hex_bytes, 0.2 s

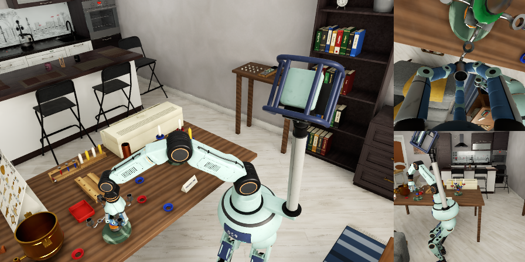R -424 1050 938, -1 100 1, 87 0 49, 20, tips 0 -16 145, 17 11 146, -15 10 146. Base. Camera 1230, -3 52 85, 100 6 0

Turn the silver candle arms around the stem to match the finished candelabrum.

8028417F57EA7F9775F6B800800800800800800800800800800800800
